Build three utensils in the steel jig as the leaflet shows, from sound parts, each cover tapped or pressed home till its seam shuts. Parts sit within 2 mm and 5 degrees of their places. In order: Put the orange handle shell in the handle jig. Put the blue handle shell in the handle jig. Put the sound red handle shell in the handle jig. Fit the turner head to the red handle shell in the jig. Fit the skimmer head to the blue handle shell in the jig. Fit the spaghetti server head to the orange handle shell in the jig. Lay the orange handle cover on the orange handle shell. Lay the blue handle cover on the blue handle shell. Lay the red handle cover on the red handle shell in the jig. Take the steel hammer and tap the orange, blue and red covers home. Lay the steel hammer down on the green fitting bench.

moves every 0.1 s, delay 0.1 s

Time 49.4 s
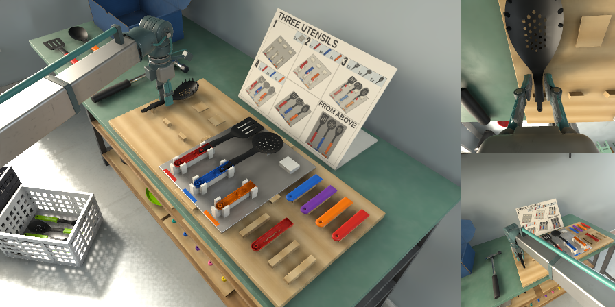C546 R448684491500600500562500422024e435628470

R507460493
R515456484
R528464471
R538478460
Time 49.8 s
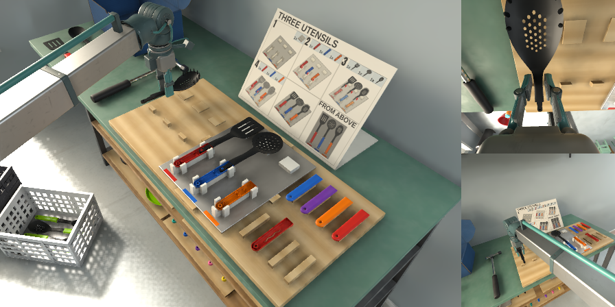C546 R451672488500600500562500422024e436619468

R545490452
R547497449
R548499448
R548500448
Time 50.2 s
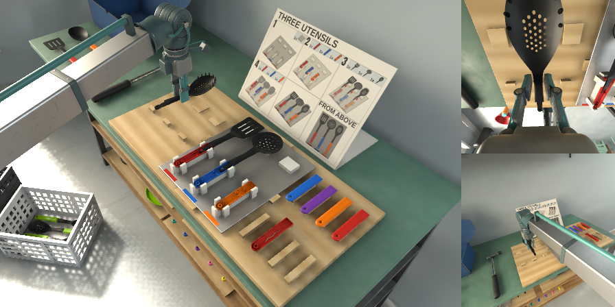C546 R465668473499600500562500422024e448614455

R548500449
R548500449
R548500449
R548500449
